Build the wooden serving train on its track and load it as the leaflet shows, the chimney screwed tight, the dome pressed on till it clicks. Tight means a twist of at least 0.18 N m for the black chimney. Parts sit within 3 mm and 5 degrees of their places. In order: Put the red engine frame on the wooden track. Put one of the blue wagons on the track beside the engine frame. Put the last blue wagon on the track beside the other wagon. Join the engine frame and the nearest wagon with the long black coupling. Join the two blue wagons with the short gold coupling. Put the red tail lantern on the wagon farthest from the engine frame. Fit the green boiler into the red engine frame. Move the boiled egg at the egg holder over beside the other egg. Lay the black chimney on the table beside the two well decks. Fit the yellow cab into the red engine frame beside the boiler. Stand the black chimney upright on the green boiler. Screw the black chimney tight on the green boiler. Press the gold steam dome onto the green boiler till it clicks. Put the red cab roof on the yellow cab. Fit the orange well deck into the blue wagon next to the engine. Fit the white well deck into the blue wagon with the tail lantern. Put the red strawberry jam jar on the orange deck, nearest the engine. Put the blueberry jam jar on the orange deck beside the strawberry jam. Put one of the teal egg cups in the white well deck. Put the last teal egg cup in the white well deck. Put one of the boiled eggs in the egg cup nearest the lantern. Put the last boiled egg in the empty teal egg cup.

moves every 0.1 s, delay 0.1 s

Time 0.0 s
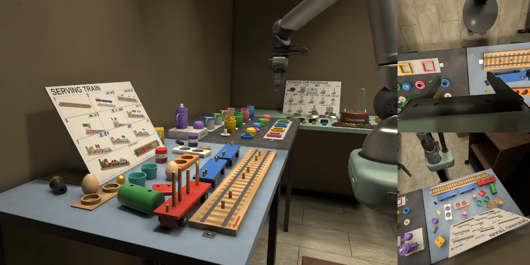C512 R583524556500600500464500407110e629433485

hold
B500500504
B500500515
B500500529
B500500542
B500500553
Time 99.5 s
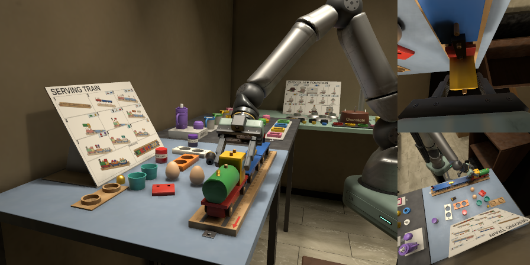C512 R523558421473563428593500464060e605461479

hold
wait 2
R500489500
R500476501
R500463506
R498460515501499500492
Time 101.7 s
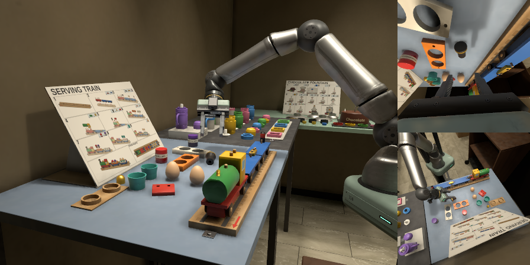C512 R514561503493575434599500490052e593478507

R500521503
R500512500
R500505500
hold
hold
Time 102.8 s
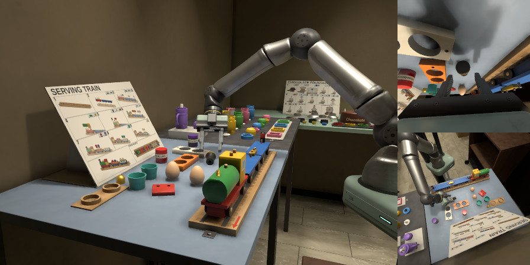C512 R514574504493576435599499489052e589484510

R500513500
R500507500
hold
hold
R500500500500500500475
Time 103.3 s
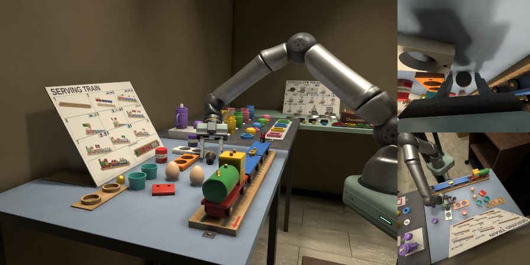C512 R514579504493576435599500489052e588485511

hold
hold
hold
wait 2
R500487500
R500472499
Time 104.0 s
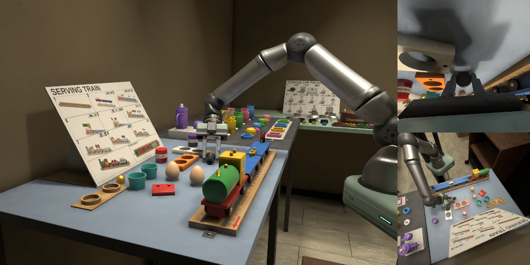C512 R514579504493576435599499489034e588484511

R500458495502499500500
R500451488504497500500
R502452475509494499500
R502461463514492499500
R501474452519490500500
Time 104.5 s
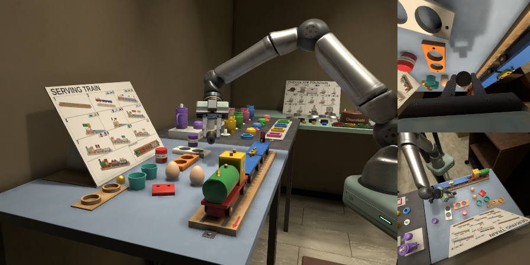C512 R515555496497583444600500495034e595471497

R502484447521489500500
R501488445521488501500
R500489446521488502500
R500489446521488503500
R500488445522488505500
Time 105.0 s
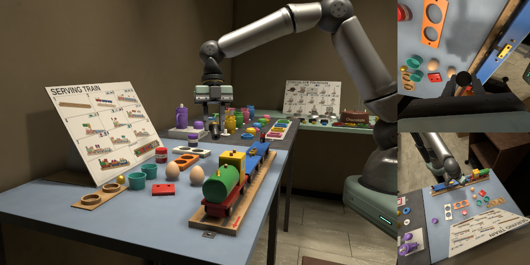C512 R515546467503598480599500517034e600462474

R499488445521488506500
R498488445521488506500
R498488446521488507500
R498487445520488508500
R497486445519488509500
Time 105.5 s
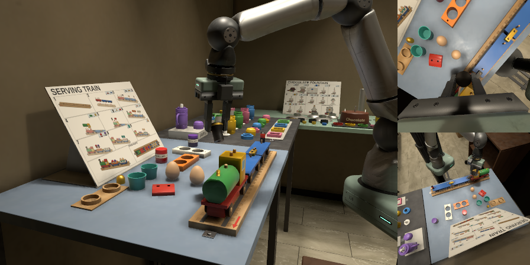C512 R515540436491598520592500540034e601462456

R496486444519488510500
R497486443519488511500
R497489445518489511500
R497503455514490510500
R497518467510493508500
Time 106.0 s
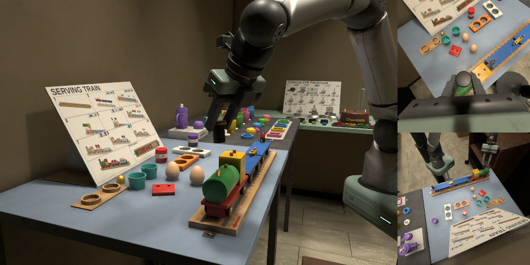C512 R513533405466581547581500559034e599468436

R498524483505496504500
R500521495
R500513501
R500506500
R500502501500500500500
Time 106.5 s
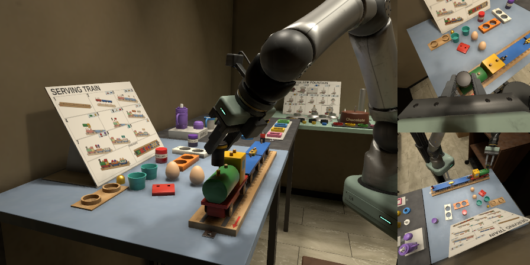C512 R513543399459576550578500563034e596471432

hold
hold
hold
R500501500
R501503499499500499500
R502504499
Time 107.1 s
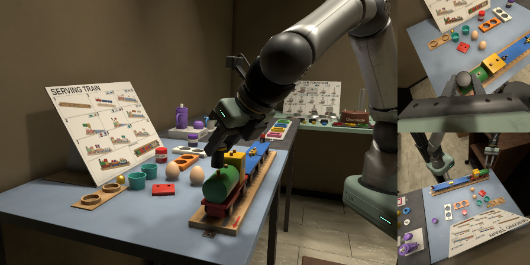C512 R513543399459576550578500563034e596471432

R501504500
R500504500
R500505500
R500505500
R500506500
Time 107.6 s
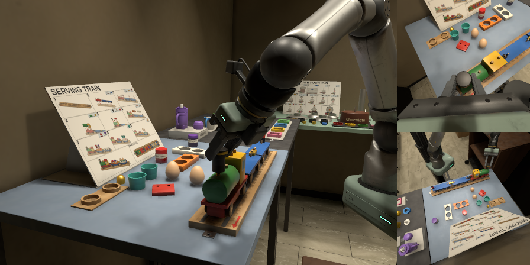C512 R513546399459577550578500563034e596471432

R500504500
hold
hold
R500500501500500499510
hold
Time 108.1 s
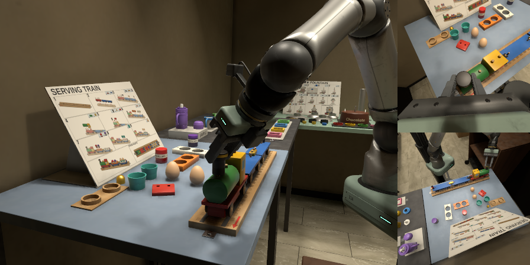C512 R513546399459577550578500563036e596471431

R500499500
hold
hold
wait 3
R500487500
R500474500499499499506
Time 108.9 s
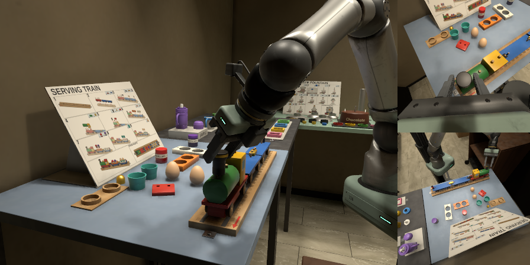C512 R513546399460577550578500563044e596471432

R499472499495491496500
R498479498490481491500
R499488498489475487500
R500496497489473485500
R500500497490472483500
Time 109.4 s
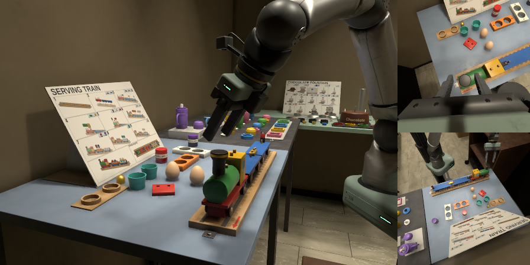C512 R513535398461588526555499583050e600464444

R501500499492472482500
R502500499494472482500
R503500499495473482500
R502500500497475482500
R502502501500478484500
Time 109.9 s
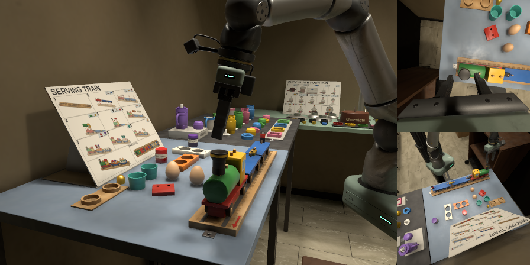C512 R514534397487599501506500600050e590469453

R502509501500486490500
R501515501500493496500
R500512501
R500506500
hold
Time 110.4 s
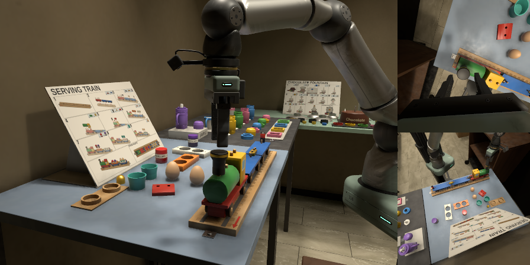C512 R514539397500600500487500599050e585473453

hold
hold
R500508500
R501516499500500499500
R500518499
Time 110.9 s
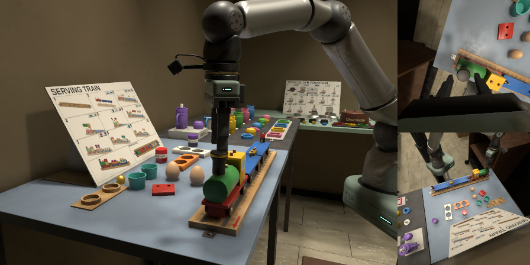C512 R514543397500600500487500599050e585473453

R500514500
R501507500
R500502500
hold
R500500500500500500478
hold
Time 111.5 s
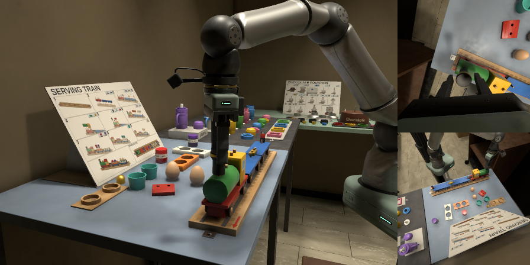C512 R514547397501600500487500599050e584474453

hold
hold
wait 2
R500500500500523500500
R500500500500545500500
R500500500500552500500
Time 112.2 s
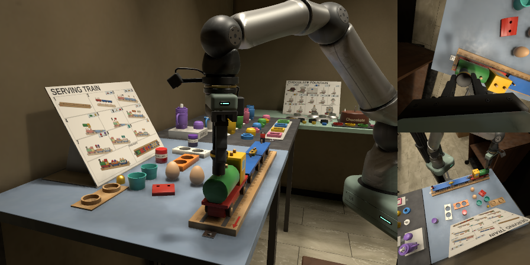C512 R514547397501600500511500599034e585473451

R500500500501553500500
R500500500501553500500
R500500500500553500500
R500500500500553500500
R500500500501553500500
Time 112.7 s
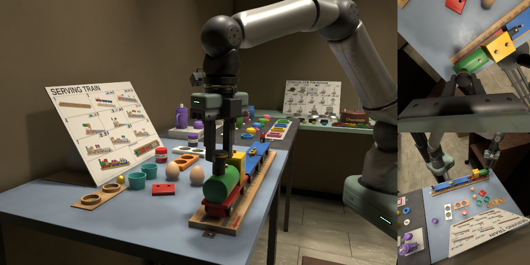C512 R514547397500600499590500543034e589471446

R500500500501553500500
R500500500500552500500
R500500500500552500500
R500500500500553500500
R500500500500553500500
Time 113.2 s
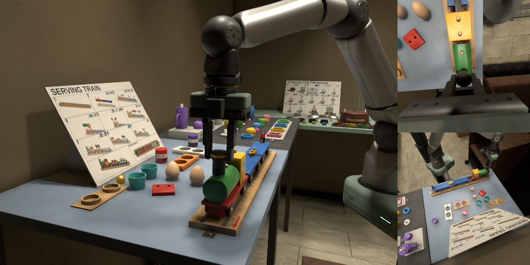C512 R514547397500600500584500446034e592471441

R500500500500553500500
R500500500500553500500
R500500500500553500500
R500500500500553500500
R500500500500553500500
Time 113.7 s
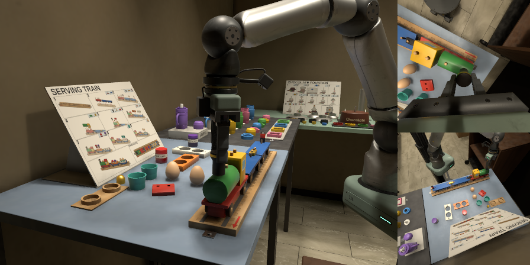C512 R514547397499600500498500400034e594470436

R500500500500553500500
R500500500500552500500
R500500500500552500500
R500500500500553500500
R500500500500553500500
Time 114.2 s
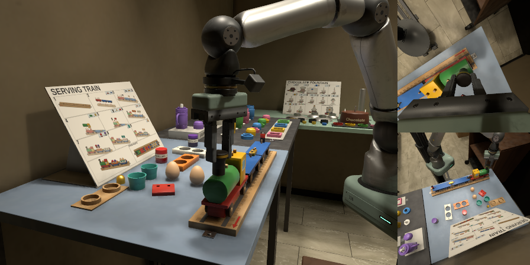C512 R514547397500600500414500449034e597471431

R500500500500553500500
R500500500500553500500
R500500500500553500500
R500500500500553500500
R500500500500551500500
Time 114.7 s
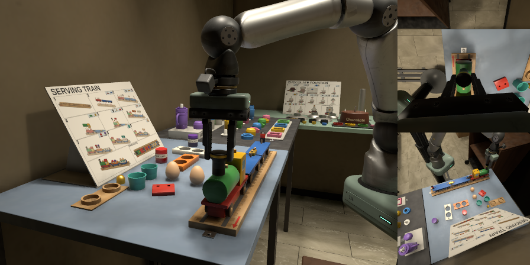C512 R514547397500600500411500546034e599473425

R501500500500541500500
R501500500500531500500
R500500500500526500500
R500501500500524499500e504508482
R500500500500516500500
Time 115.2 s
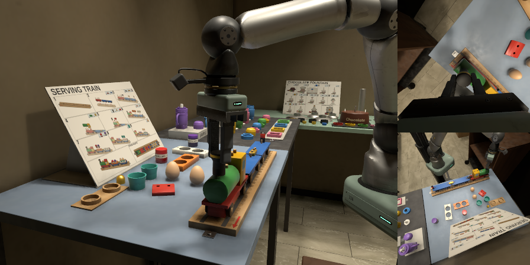C512 R514547397500600500460500592034e601475419

hold
hold
hold
R500500500500500500510
hold
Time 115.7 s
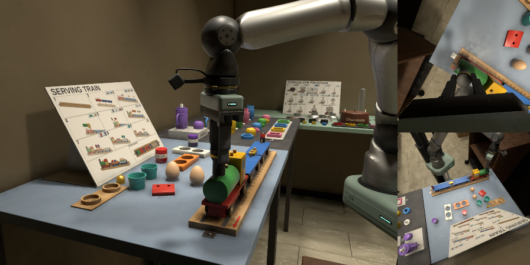C512 R514547397500600500469500595034e601475418

hold
hold
R500500500500497500500e500502497
R500500500500479500500
R500501500500459500500
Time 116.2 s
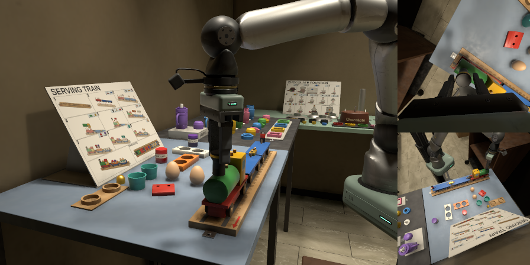C512 R514547397500600500457500590044e601475418

R500500501500449500500
R500500500500447500500
R500500500500447500500
R500500500500447500500
R500499500500447500500
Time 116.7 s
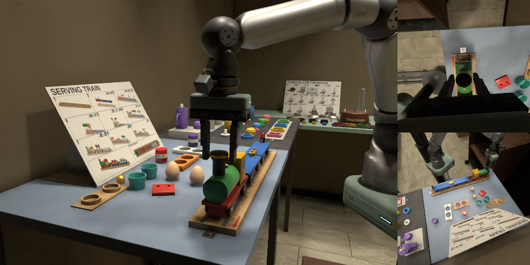C512 R514547397500600501401500512044e599473425

R499500500500447500500
R499500500500447500500
R500500500500446500500
R501500500500446500500
R500500500500447499500
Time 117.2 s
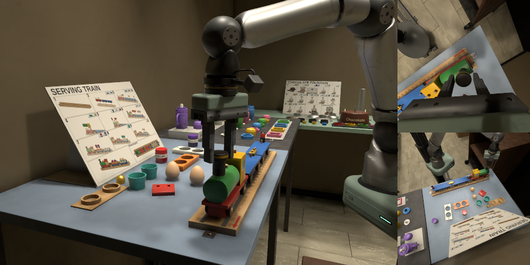C512 R514547397499600500439500421044e597471431

R500500500500447499500
R500500500500447500500
R500500500500447500500
R500500500500447500500
R500500500500447500500
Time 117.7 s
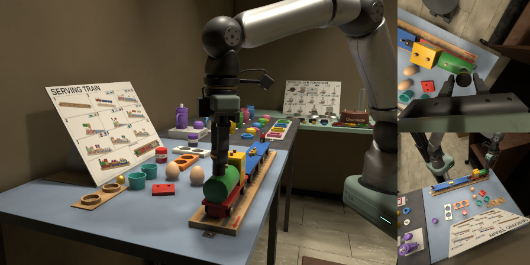C512 R514547397500600500535500406044e594470436

R500499500500447500500
R500500500500447500500
R500500500500447500500
R500500500500447500500
R500500500500447499500
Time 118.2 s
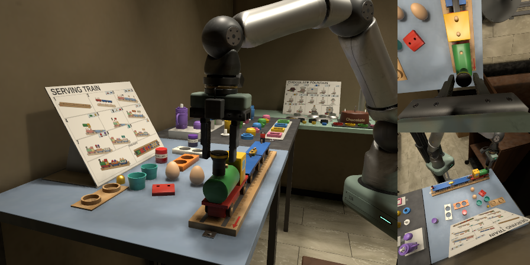C512 R514547397500600500598500481044e592471442

R500500500500447499500
R500500500500447500500e496501506
R500501500500447500500
R500501500500446500500
R500500501500447500500
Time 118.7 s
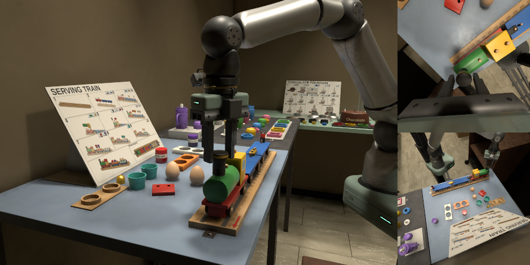C512 R514547397500600500567500574044e588472446

R501499500500447500500
R500500500499447500500
R499500500499447500500
R500500500500447500500
R500500500500449500500
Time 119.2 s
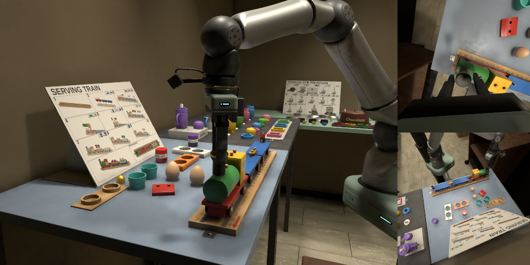C512 R514547397500600500471500596044e585473451

R500500500500467500500
R500500500
hold
R500500500500500500484
hold
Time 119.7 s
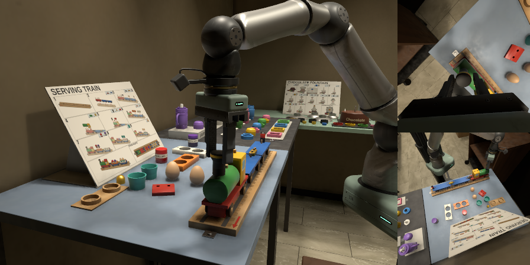C512 R514547397500600500445500583036e584474453

hold
hold
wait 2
R500500500500523500500
R500500500500546500500
R500500500500553500500
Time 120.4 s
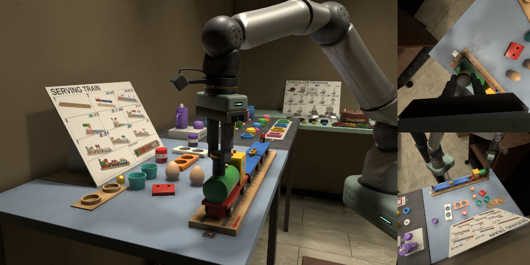C512 R514547397500600500467500594034e585473451

R500500500500553500500
R500500500500553500500
R500500500500553500500
R500500500500553500500
R500500500500553500500
